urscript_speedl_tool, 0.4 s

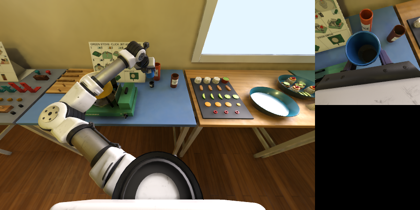R -52 369 603, 18 76 62, 98 -14 -11, 55. Base. Head 0 50. Camera 568, 0 77 64, 100 0 0

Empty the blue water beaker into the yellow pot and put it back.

speedl(in_tool([-0.040, -0.157, -0.184, 0.16, 0.01, -0.52]), a=5)
rq_move(142)
set_base([0.000, 0.000, 0.000])
set_head([0.00, 0.00])
